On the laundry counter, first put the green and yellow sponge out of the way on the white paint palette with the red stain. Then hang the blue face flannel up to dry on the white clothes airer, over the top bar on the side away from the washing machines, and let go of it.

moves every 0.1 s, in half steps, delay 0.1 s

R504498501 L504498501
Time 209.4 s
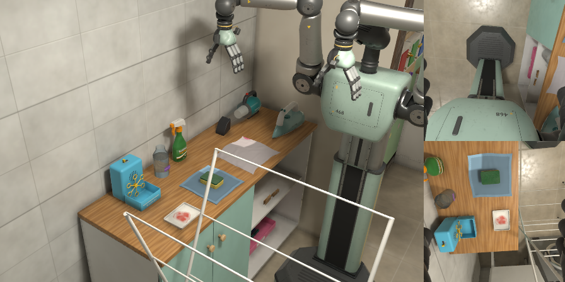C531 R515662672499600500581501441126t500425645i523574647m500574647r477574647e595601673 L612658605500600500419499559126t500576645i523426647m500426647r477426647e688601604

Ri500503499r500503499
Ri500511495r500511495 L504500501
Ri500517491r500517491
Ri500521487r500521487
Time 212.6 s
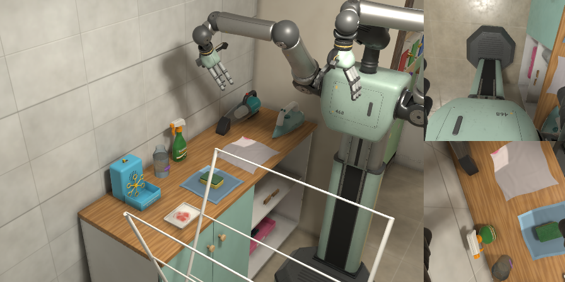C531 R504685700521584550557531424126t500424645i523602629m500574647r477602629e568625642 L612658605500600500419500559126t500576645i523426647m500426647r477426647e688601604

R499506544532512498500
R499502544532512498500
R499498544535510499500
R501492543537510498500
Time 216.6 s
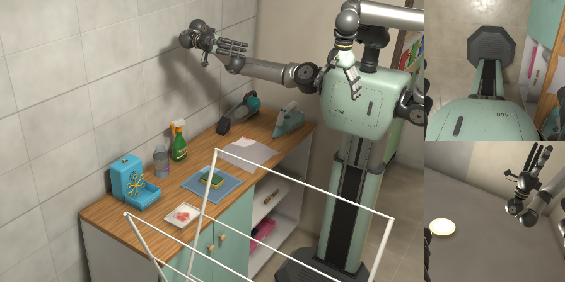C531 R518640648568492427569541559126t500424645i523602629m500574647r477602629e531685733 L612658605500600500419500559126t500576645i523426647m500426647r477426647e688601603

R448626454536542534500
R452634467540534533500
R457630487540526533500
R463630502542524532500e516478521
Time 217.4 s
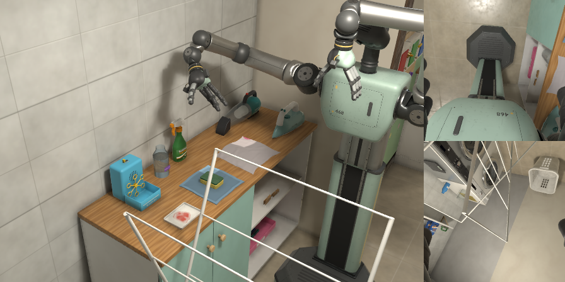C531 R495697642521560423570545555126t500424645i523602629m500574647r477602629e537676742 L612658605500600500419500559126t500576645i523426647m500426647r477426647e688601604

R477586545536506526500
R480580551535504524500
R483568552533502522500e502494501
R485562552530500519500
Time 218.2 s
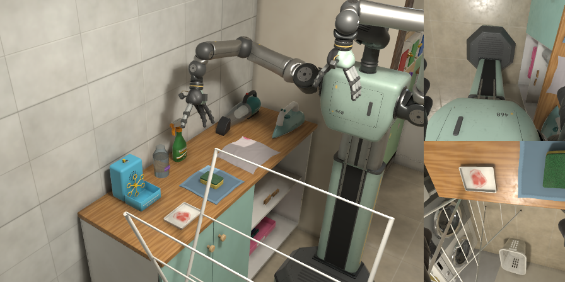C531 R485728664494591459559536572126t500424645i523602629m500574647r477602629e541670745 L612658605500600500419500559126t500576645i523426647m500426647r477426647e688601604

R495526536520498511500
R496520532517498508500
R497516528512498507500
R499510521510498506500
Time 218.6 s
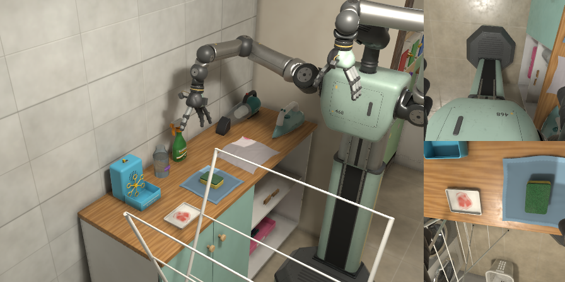C531 R483734672488595472555530578126t500424645i523602629m500574647r477602629e541668745 L612658605500600500419500559126t500576645i523426647m500426647r477426647e688601604

R502506516507498504500
R503504510505500503500
hold
hold
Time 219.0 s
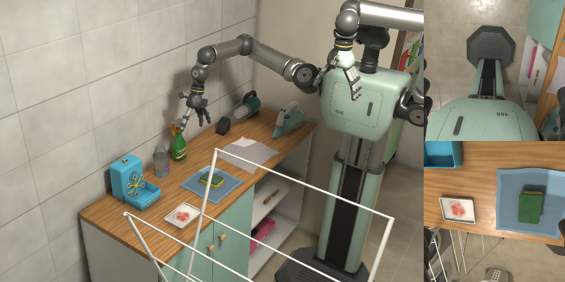C531 R482736675486596477554527580126t500424645i523602629m500574647r477602629e542667745 L612658605500600500419500559126t500576645i523426647m500426647r477426647e688601604

hold
hold
hold
R506496500
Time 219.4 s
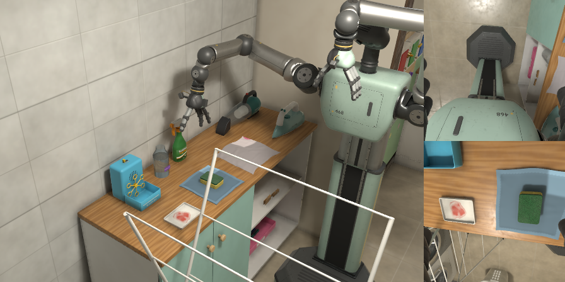C531 R482736675486596477554527580126t500424645i523602629m500574647r477602629e542667745 L612658604500600500419500559126t500576645i523426647m500426647r477426647e688601604

R507494502
Re498508501
R504498501
hold
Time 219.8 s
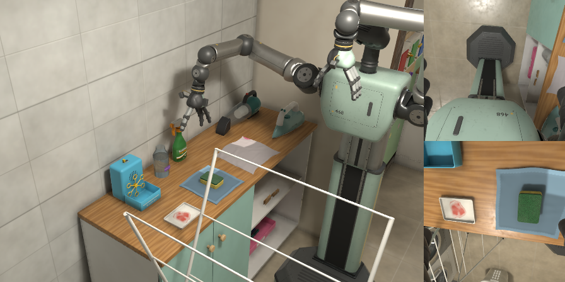C531 R482735675486596477554527580126t500424645i523602629m500574647r477602629e542667746 L612658605500600500419500559126t500576645i523426647m500426647r477426647e688601604

R504500501t500501500m500499500 L506500498
R509520502501500496500t500505500m500495500e497494495 L517508487e515500486
R515544502501500489500t500508500m500492500e493486487 L534518470e535502470
R521570501504498482500t500510500m500490500e486488479 L551530451e558504460
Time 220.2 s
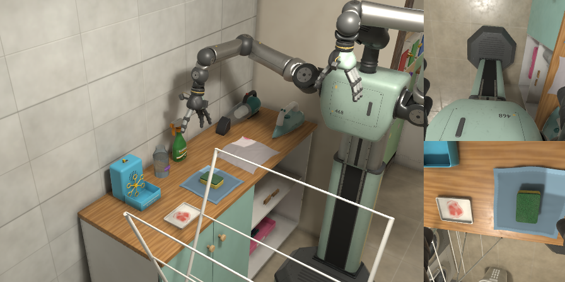C531 R483739675488597477555526580125t500428645i523602629m500570647r477602629e542667745 L614660603500600500419500559126t500576645i523426647m500426647r477426647e689601602

R525588502504498476500t500510500m500490500e476508473 L565540439e567510449
R528600505504500474500t500509500m500490500e470540473 L569544434e566518443
R528606505504500474500t500507499m500490499e469568475 L571546432
R524600504504500476500t500506499m500496499e469600475 L569546434
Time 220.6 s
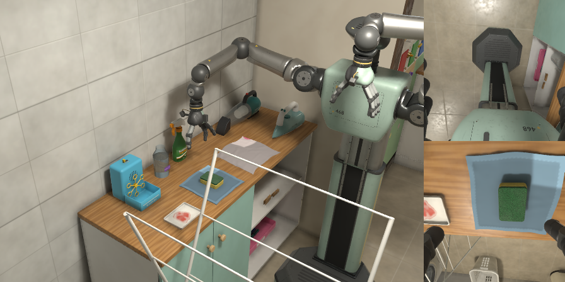C531 R489759676506598480557513581101t500439646i523602629m500558647r477602629e538669740 L627669589499600501419499559126t500576645i523426647m500426647r477426647e704604591

R523594508504500476500t500506500m500496500 L568544436
R522576506503500481500t500502501i500499501m500489501r500499501e483600474 L568542436498500501500
R518552504503500487500t500497500i500501500m500498500r500501500e489552476 L565540441
R511522501t500499500 L556530452
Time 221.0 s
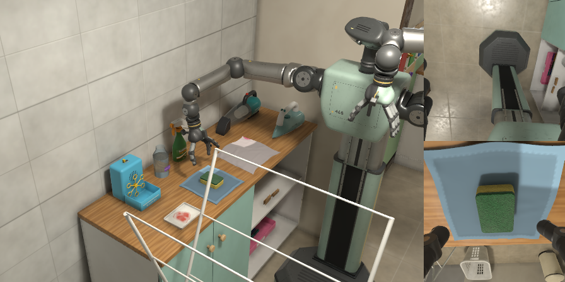C531 R493779677522596482559502581088t500443646i523602629m500549647r477602629e533691735 L641679575499600501419499559126t500576645i523426647m500426647r477426647e718610581

R508506500502500499500t500504499 L539520467
R505498503 L519510485
L506502498
hold
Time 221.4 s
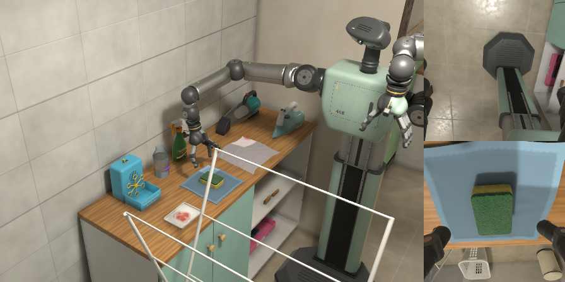C531 R494781677524596483559500581088t500446645i523603629m500551646r477603629e532693733 L648683569499600500419499559126t500576645i523426647m500426647r477426647e725613577

hold
hold
R504496499 L506500498
L508500498
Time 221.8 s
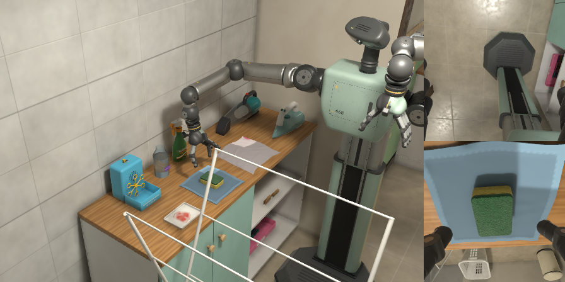C531 R494781677524596483559500581087t500447645i523603629m500552646r477603629e532693733 L647683569499600500419499559126t500576645i523426647m500426647r477426647e724613577

L508500500
L506498500
hold
hold
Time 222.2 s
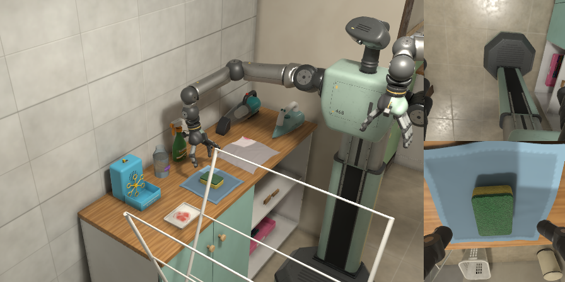C531 R494781677524596483559500581087t500447645i523603629m500552646r477603629e532693733 L648683569499600500419499559126t500576645i523426647m500426647r477426647e725613577

hold
R513512493t500503500m500496500
R523530484t500502500i500499501r500499501
R531548475500502500500t500506500i500497502m500490500r500497502
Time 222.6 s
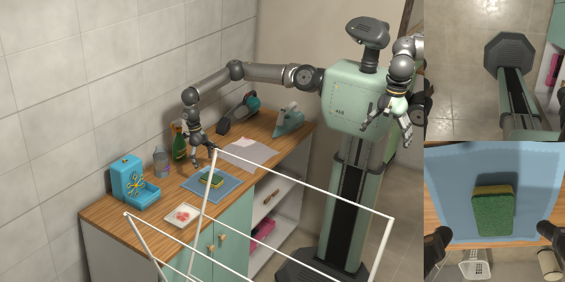C531 R495783676524596483559500581085t500448645i523603629m500550646r477603629e532694733 L648683569499600500419499559126t500576645i523426647m500426647r477426647e725613577

R534556470t500502500i500499500m500498500r500499500
R532556473498502499500t500503500i500501499m500499500r500501499
R523548479i500501499m500496500r500501499
R518540489t500499500i500501499m500501500r500501499
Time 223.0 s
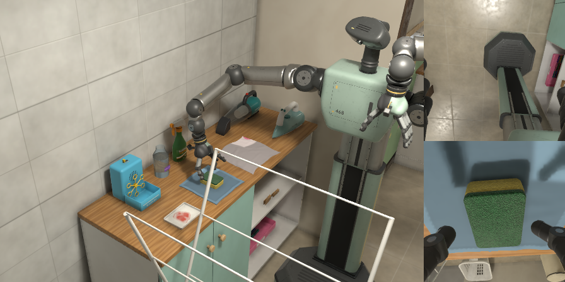C531 R501795670524595482560500580077t500451645i523602629m500546646r477602629e532699732 L648683569499600500419499559126t500576645i523426647m500426647r477426647e725613577

R514530492t500500501m500499500
R507514496t500501500m500502500
R504504501t500502500
hold
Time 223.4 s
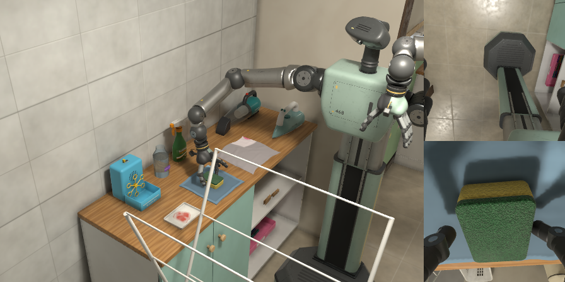C531 R503801668524595482560500580076t500451645i523602629m500545646r477602629e532703731 L648683569499600500419499559126t500576645i523426647m500426647r477426647e725613577

Rm500498500
Rt500505500m500494500
Rt500508500m500491500
Rt500511500m500489500
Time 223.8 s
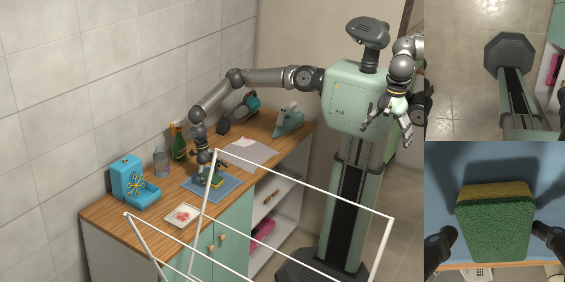C531 R503801668524595482560500580071t500454645i523602629m500542646r477602629e532703731 L648683569499600500419499559126t500576645i523426647m500426647r477426647e725613577

Rt500511500m500489500
Rt500511500m500495500
Rt500505500m500495500
Rt500505500m500495500
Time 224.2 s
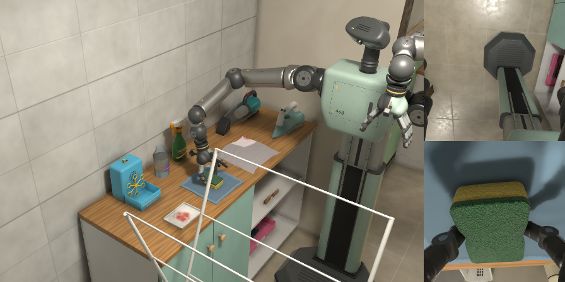C531 R503801668524595482560500580054t500463645i523602629m500535647r477602629e532703731 L648683569499600500419499559126t500576645i523426647m500426647r477426647e725613577

Rt500502499m500497499
Rt500507499i500499502m500491498r500499502
Rt500511498i500496503m500484497r500496503
Rt500512497i500494505m500482496r500494505
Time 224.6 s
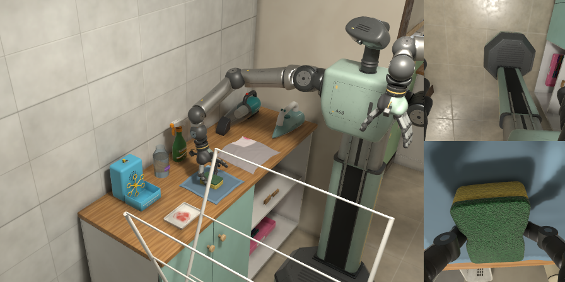C531 R503801668524595482560500580050t500465645i523602629m500533646r477602629e532703731 L648683569499600500419499559126t500576645i523426647m500426647r477426647e725613577

Rt500512497i500494505m500483496r500494505
Rt500511498i500494505r500494505
Rt500508499i500494505m500491498r500494505
Rt500505500i500493505m500495500r500493505
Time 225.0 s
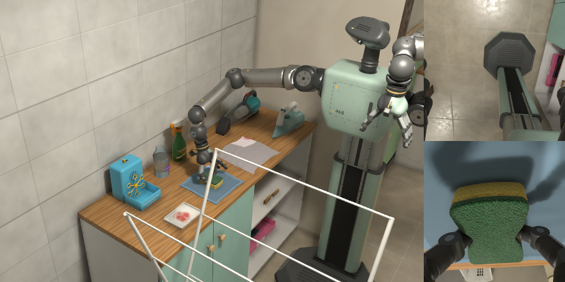C531 R503801668524595482560500580036t500471644i523595635m500525645r477595635e532703731 L648683569499600500419499559126t500576645i523426647m500426647r477426647e725613577

Rt500503500i500493504m500496500r500493504
Rt500503500m500497500
Rt500503500i500498501m500497500r500498501
R502492499t500502500i500503498m500498500r500503498
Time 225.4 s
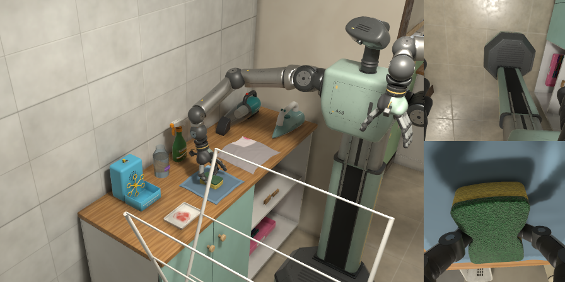C531 R503801668524595482560500580041t500470645i523587640m500528647r477587640e532703731 L648683569499600500419499559126t500576645i523426647m500426647r477426647e725613577

R502472499i500506496r500506496
R502448499501502502500i500507495r500507495
R497430490501512502500i500507496m500496499r500507496
R493426475500522500500t500502500i500506496r500506496
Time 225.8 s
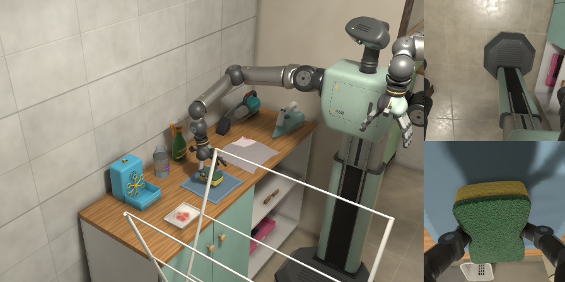C531 R503793668523596482561500579044t500469645i523593636m500531647r477593636e532699732 L648683569499600500419499559126t500576645i523426647m500426647r477426647e725613577

R486448462500530500500m500496499
R482480457502534499500i500503497r500503497
R479498454500536500500e492524477 L502500499
R479502454498536501500e492522477
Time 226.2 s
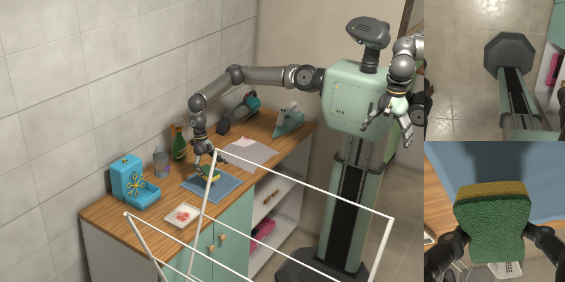C531 R498785658518596477580500560046t500468646i523596635m500532647r477596635e531699730 L648683569499600500419499559126t500576645i523426647m500426647r477426647e725613577

R481500453498536501500t500503499e491522475
R483500453500538500500e491516473
R482500455501538502500
R479500454501538502500
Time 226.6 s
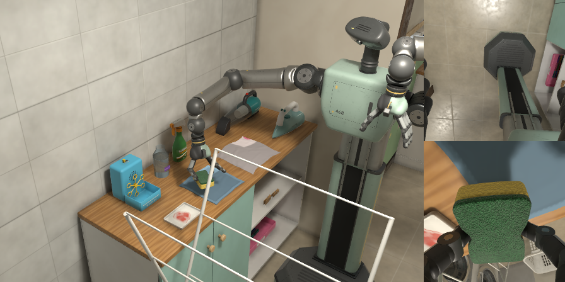C531 R494786649511596473592500538046t500468645i523596635m500532647r477596635e530702726 L648683569499600500419499559126t500576645i523426647m500426647r477426647e725614577

R481500453500536500500
R481500453498536501500t500504499m500494499
R481500453499538502500t500505499m500493498r500504497
R482500455501536502500i500503497r500503497
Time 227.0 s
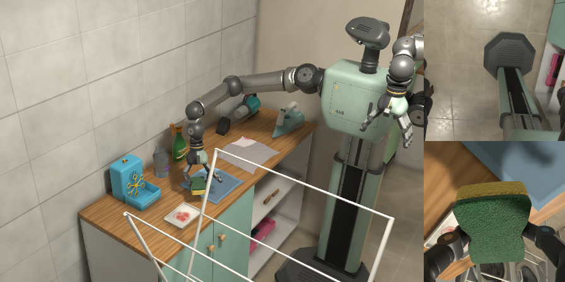C531 R489786638503596471599500511046t500468645i523596635m500532647r477596635e528707720 L648683569499600500419499559126t500576645i523426647m500426647r477426647e725614578

R482500455500536500500m500493499
R481500453500538500500i500503498r500501499
R479500452501538502500
R481500451499538502500t500504499m500495499r500504497
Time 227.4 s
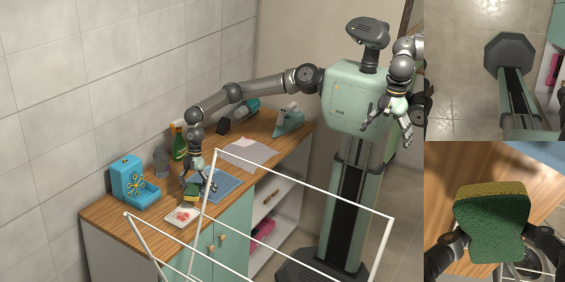C531 R484787628495596471598500482045t500468645i523595635m500531647r477595636e527712711 L648683569499600500419499559126t500576645i523426647m500426647r477426647e725614578

R481500453498538501500i500503497
R482500455500536500500t500503500i500503497
R482498455501534502500m500495499r500503498
R484498457501532502500i500504496
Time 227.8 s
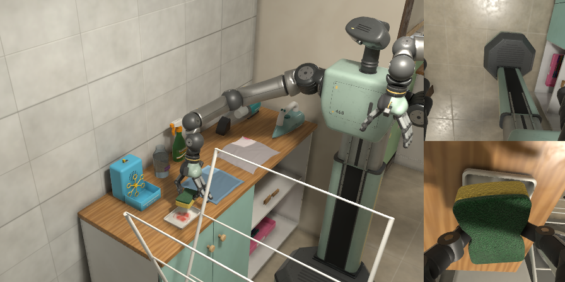C531 R479788618487596474590500456045t500468645i523596635m500531647r477599633e526716700 L648683569499600500419499559126t500576645i523426647m500426647r477426647e725614578

R487500468501526502500i500505496
R492498477500518500500m500496499r500502498
R497496490498510501500i500505496
hold
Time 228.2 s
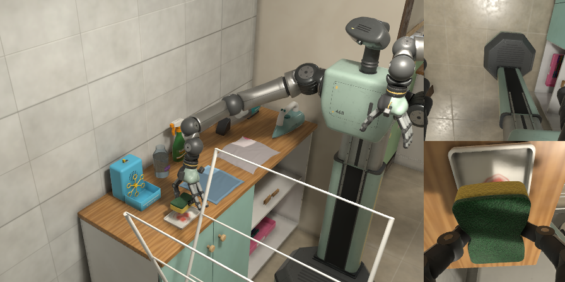C531 R476788611483596476581500441046t500467646i523599633m500532647r477598633e526717691 L648683568499600500419499559126t500576645i523426647m500426647r477426647e725614578

Rt500504499m500494499
Rt500506499i500499501m500491499r500502498
R502502499i500497502m500490498r500500499
R501516496i500496503r500499500
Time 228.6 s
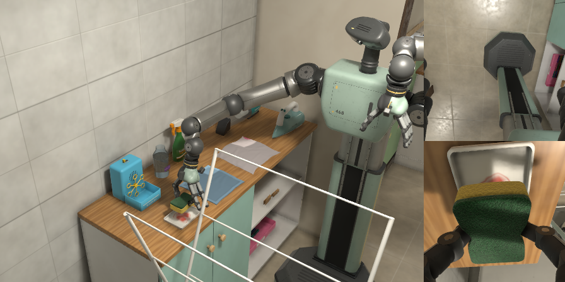C531 R476788611482595476580500440045t500468645i523600631m500531647r477597634e526717691 L648683569499600500419499559126t500576645i523426647m500426647r477426647e725614578

R500530494t500505499m500493499
R498538494t500504499i500496503m500495499r500503498
R497540495i500498502m500496499r500505496
R499538496t500503499i500499500r500506495
